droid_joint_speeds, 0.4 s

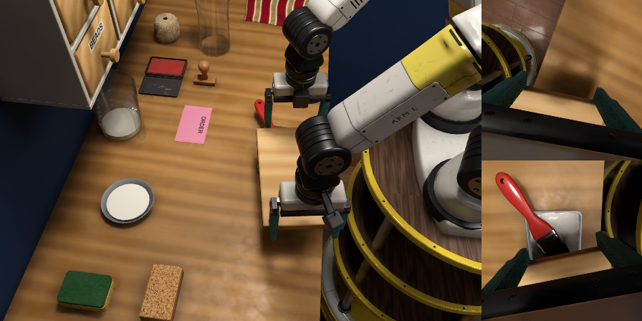R joints -32 20 -5 116 -10 48 113, 474 19 95, 0 -1 -100, -99 -17 0, 110. L joints -18 8 -39 125 -6 45 84, 434 300 96, -1 2 -100, 99 17 0, 110. Camera 500 739 894, 8 -60 -80, -99 -14 0

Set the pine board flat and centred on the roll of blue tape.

[0.34, -0.24, -0.14, 0.24, -0.03, -0.07, -0.46, 0.00, -0.41, -0.07, 0.22, 0.18, -0.12, -0.03, 0.72, 0.00]
